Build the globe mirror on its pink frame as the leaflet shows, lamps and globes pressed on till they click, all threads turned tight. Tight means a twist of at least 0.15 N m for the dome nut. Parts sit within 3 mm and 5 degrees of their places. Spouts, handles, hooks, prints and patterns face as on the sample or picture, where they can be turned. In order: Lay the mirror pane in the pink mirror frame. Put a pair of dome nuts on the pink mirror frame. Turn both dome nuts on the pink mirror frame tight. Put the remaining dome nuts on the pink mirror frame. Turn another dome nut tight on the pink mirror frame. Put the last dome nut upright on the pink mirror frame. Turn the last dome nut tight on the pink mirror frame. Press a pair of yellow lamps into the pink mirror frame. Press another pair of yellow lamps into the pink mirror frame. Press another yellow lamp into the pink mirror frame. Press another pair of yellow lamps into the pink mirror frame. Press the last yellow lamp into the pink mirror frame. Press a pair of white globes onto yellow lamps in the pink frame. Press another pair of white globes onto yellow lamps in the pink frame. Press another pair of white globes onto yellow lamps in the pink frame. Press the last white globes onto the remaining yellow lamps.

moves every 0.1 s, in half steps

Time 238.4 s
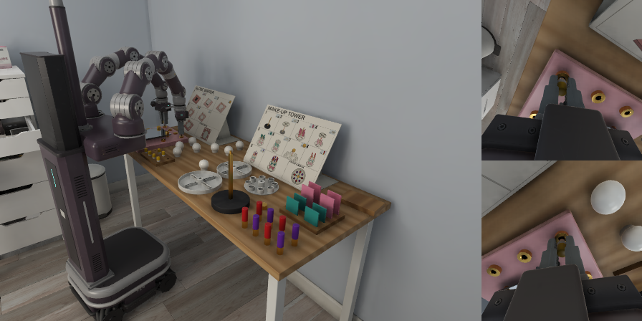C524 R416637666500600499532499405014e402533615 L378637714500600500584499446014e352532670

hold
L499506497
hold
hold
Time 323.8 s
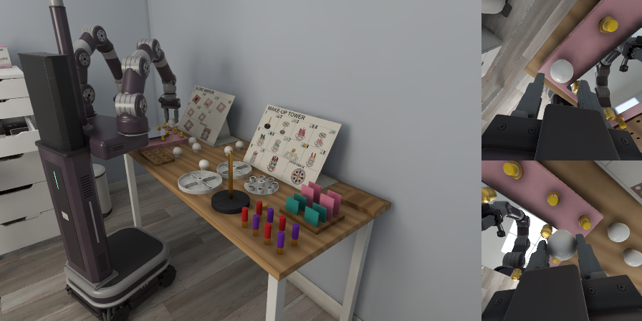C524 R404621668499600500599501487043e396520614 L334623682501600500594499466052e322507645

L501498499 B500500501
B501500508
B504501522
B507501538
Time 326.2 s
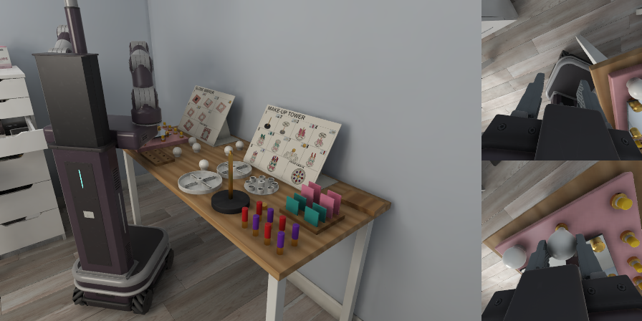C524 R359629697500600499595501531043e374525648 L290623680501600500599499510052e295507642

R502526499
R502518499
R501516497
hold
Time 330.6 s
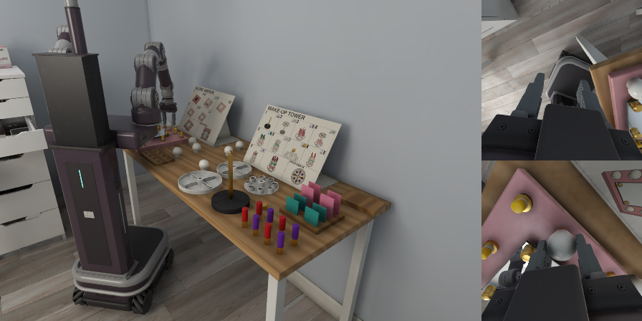C524 R393634698499600500600501502043e392525650 L290623680500600500599499510052e295507641

hold
hold
hold
R501500497
R501504497
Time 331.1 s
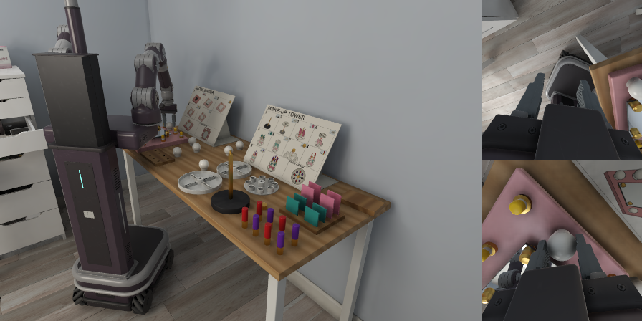C524 R392635698499600500600501502043e392526651 L290623680500600500599499510052e295507641

R502510499
R500512500
R499516498
R501520497
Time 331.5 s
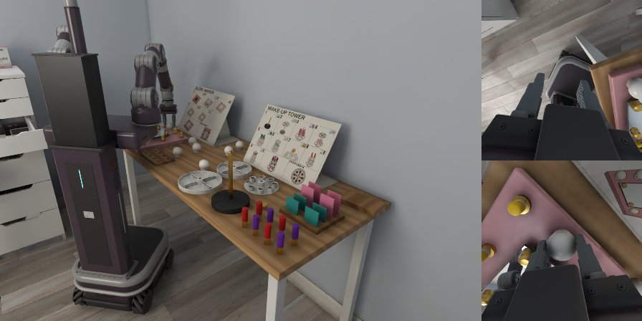C524 R392636698500600500600500502043e392527651 L290623679501600500599499510052e295507642

R501522497
R501522497
hold
hold
R501512497
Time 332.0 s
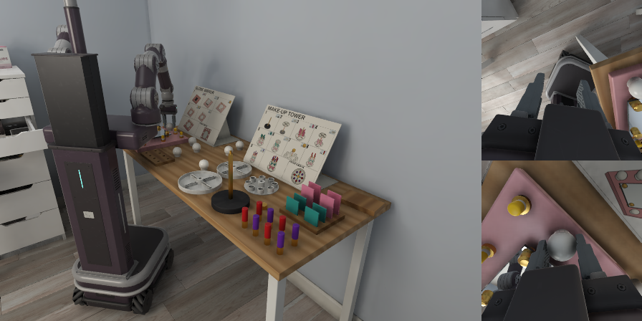C524 R392637698499600501600501502043e392527652 L290623679501600500599499510052e295507642

R501502497497500499510
R501500497497500499509
hold
hold
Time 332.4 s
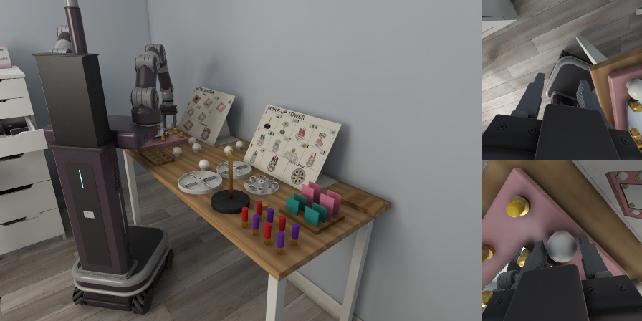C524 R393637698500600499600500502052e392527652 L290623680500600500599500510052e295507642

hold
R499496498
R500496500 L504500498500502500510
R500488500 L521500504502510499500
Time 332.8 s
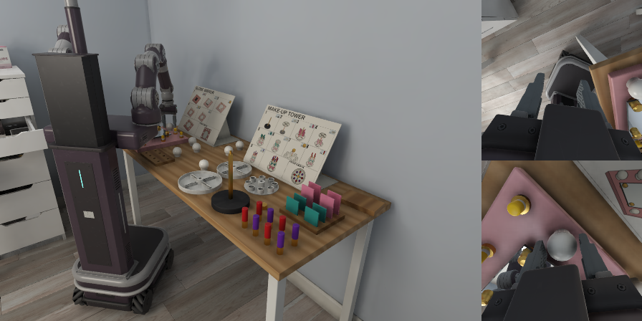C524 R392636698500600500600500502052e392527651 L290623680501600500600499510062e295507642

R501480497 L544498508504518498500
R503470497 L568498513506530498500
R505464496500502500510 L588498518505538496500
R513460495502504499500 L597500520507544495500
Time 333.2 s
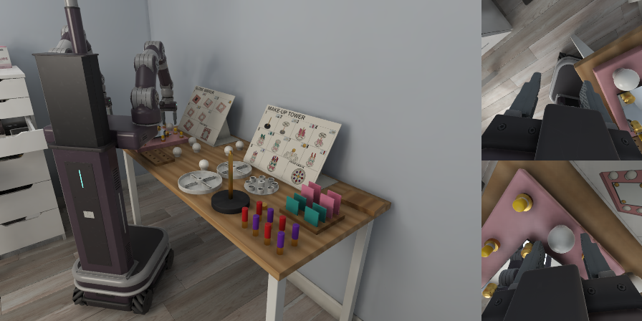C524 R393631698500600500600500501062e392523649 L303623683502600503599498490062e301508642

R521460493504508500500 L602500522507546495500
R532468493508520499500 L604500522507546495500
R539480490510530498500 L606498521507546495500
R546490490512534497500 L604498522508546492500
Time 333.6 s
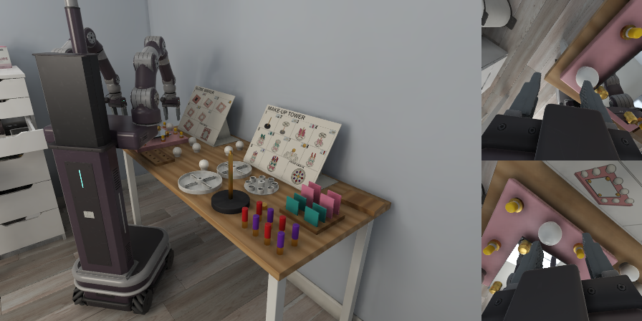C524 R399624696501600505599500488062e395518644 L325624688505600506591498458062e311510645

R550496490513534495500 L604498522508546492500
R549498488513532495500 L604498522508546492500
R547498489511530495500 L605498523507546495500
R540496492509526496500 L604498522507546495500
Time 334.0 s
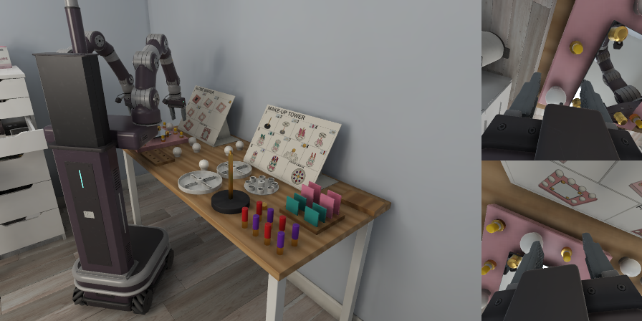C524 R408624694505599513595499468062e399516640 L344624692510599507575497433062e321514647

R531498491507522497500 L604498522508546492500
R523498493506516498500 L597500520508544492500
R516498496506510498500 L588498518507540495500
R509498496 L571498514505532496500
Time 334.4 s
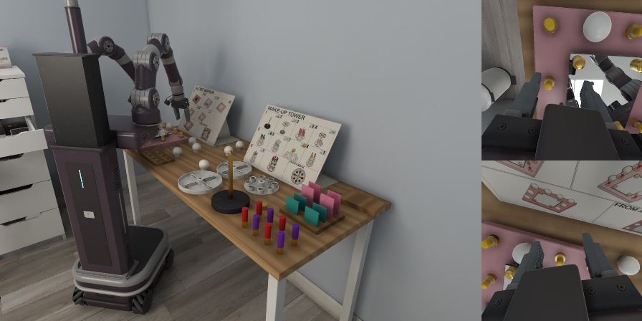C524 R415624693509598517589500454062e400515638 L367624697516598507546499411062e330520650

R503498497500502500500 L550498510505522496500
L526498504503512497500
R497498499
hold
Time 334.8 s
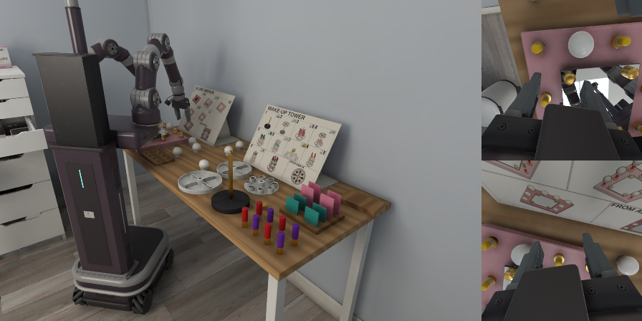C524 R415624693510598517588500453062e401515638 L374624699518598507537500407062e333522651

hold
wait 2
L497498499
R497498497 L496498500
hold
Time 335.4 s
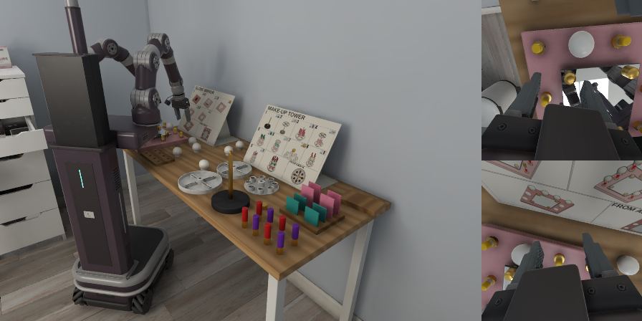C524 R415624693510598517588500453062e401515638 L373624699518598507537500407062e333522651

hold
L499498498
hold
B499500496
B497500485
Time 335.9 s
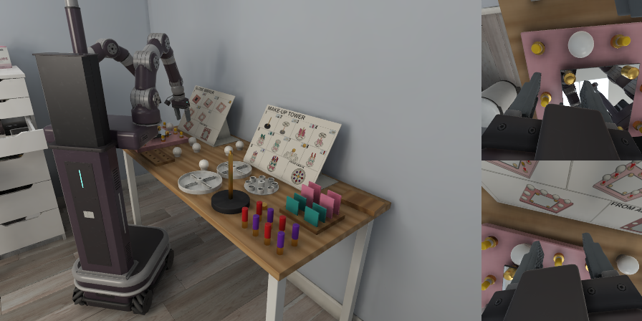C524 R415624693510598517588500452062e401515638 L374624699518598507537500407062e333522651

B494500469
B492500454
B489500442
B487500432
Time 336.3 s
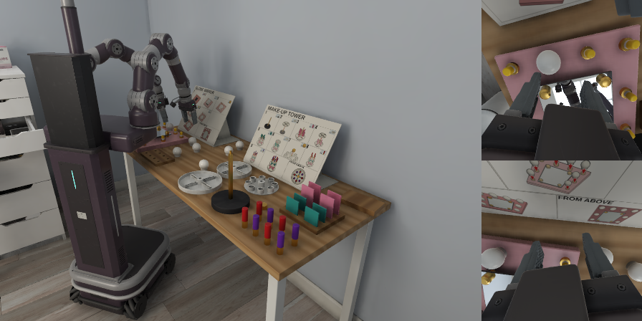C524 R430624677512598515580500440062e406515627 L390624689519598504523500403062e341522649

B486501428
B487501428
B488500432
B489500440
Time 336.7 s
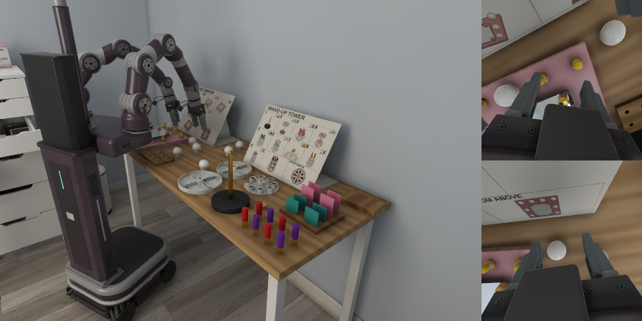C524 R446624652515598513566500425062e413515608 L409624672520598501502500400062e353522642

B491500452
B494500466
B497500483
hold
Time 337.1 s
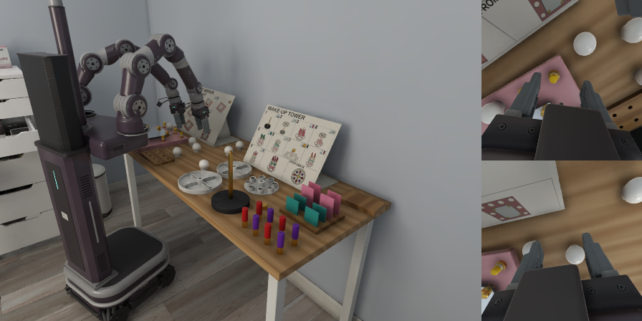C524 R452624641516598511560500420062e415515597 L416624664519598499494500400062e359522638

hold
hold
hold
R521498498 L508498491
